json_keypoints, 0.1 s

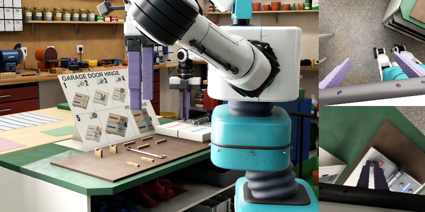R 282 -725 65, 0 0 -100, -100 4 0, 12. L 280 220 283, 0 0 -100, 0 -100 0, 128. Base. Camera 85 1201 437, 16 -97 -17, -99 -16 0
{"right": {"points": [282.2, -724.5, 185.3, 298.3, -725.6, 65.3, 266.3, -724.4, 65.3]}, "left": {"points": [279.7, 220.0, 403.3, 279.7, 146.0, 283.4, 279.8, 294.0, 283.3]}, "base": [0.0, 0.0, 0.000]}

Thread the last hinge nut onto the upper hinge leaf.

{"right": {"points": [283.1, -725.3, 184.3, 292.1, -731.1, 64.4, 274.8, -720.5, 64.3]}, "left": {"points": [280.0, 219.8, 403.2, 280.0, 145.8, 283.2, 280.0, 293.8, 283.2]}, "base": [-0.1, 0.0, 0.000]}
